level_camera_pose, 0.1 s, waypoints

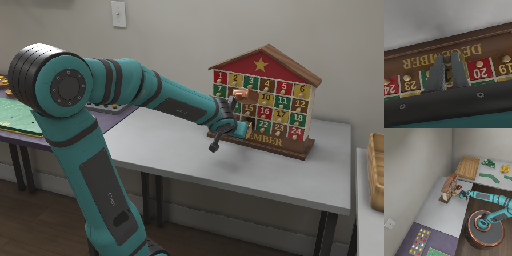R 163 592 1189, 37 64 67, -88 0 48, 13. Base. Camera 671, 0 43 90, 100 -1 0
R541648547537564567412500548013 B500500500

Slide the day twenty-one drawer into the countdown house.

R544648554536564567412500548010
